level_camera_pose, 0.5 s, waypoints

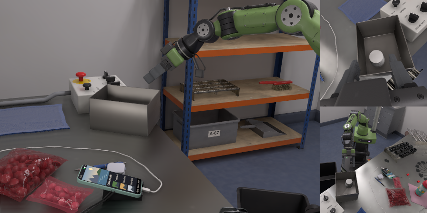R -17 331 1151, -72 67 18, 24 0 97, 61. Camera 1271, 1 35 94, 100 -3 0
R496583538428567518524500597061

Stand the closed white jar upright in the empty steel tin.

done
